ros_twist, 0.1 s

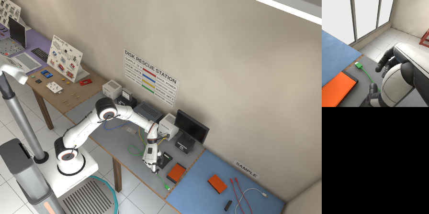R 507 -359 85, 21 -41 -89, -91 -42 -2, 21, tips 23 37 155, 24 97 157, 9 61 105, -14 57 94, -31 55 84. Base. Camera -142 -819 1550, 52 43 -73, 72 -69 11

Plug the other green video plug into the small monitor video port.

twist: {linear: {x: -0.098, y: -0.165, z: -0.044}, angular: {x: -0.06, y: 0.02, z: -0.56}}
gripper: {position: 0.021}
thumb: {thumb_x: 0.000, thumb_y: 0.000, thumb_z: 0.000}
index: {index_x: 0.000, index_y: 0.000, index_z: 0.000}
middle: {middle_x: 0.000, middle_y: 0.000, middle_z: 0.000}
ring: {ring_x: 0.000, ring_y: 0.000, ring_z: 0.000}
little: {little_x: 0.000, little_y: 0.000, little_z: 0.000}
cmd_vel: {linear: {x: 0.000, y: 0.000}, angular: {z: 0.00}}
